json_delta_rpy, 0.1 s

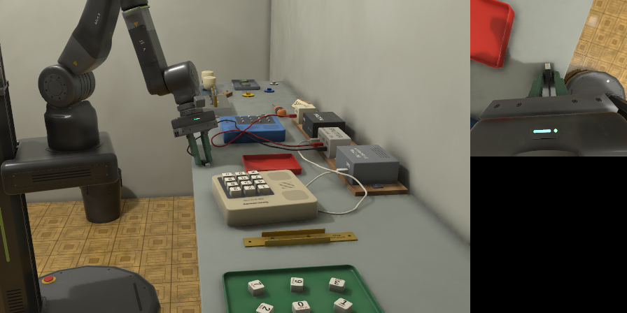R 382 -258 816, 13 -34 -93, -98 -18 -7, 22. Base. Camera 75 -1427 1242, 30 89 -33, 95 -32 0

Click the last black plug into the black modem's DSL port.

{"arm": {"rotation": {"roll": 0.2, "pitch": 0.0, "yaw": 0.0}, "grip": 0.00}}
